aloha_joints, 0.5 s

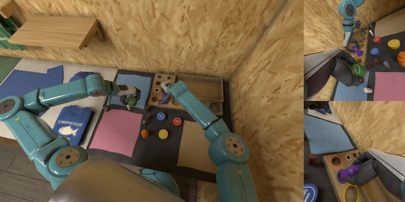R joints 86 -14 -87 49 64 -51 21, 563 184 85, -1 1 -100, 68 73 0, 28, tips 15 24 124, 21 68 125, 4 66 125. L joints 66 89 -58 133 79 -54 16, 411 303 167, 0 0 -100, -86 52 0, 44, tips 16 -16 125, 21 -75 125, 4 -76 125. Torso joints 270. Base. Camera 189 11 781, 38 28 -88, 50 -86 -6
[1.155, 1.555, -1.017, 2.328, 1.377, -0.938, 0.284, 0.46, 0.016, -0.016, 0.125, 0.021, -0.075, 0.125, 0.004, -0.076, 0.125, 1.497, -0.250, -1.514, 0.850, 1.121, -0.892, 0.364, 0.29, 0.015, 0.024, 0.124, 0.021, 0.068, 0.125, 0.004, 0.066, 0.125, 0.270, 0.000, 0.000, 0.000]

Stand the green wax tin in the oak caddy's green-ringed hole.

[1.155, 1.555, -1.017, 2.328, 1.377, -0.938, 0.284, 0.31, 0.018, -0.033, 0.122, 0.021, -0.064, 0.123, 0.004, -0.069, 0.123, 1.472, -0.258, -1.520, 0.825, 1.110, -0.870, 0.353, 0.14, 0.016, 0.043, 0.119, 0.020, 0.053, 0.121, 0.004, 0.061, 0.124, 0.270, 0.000, 0.000, 0.000]
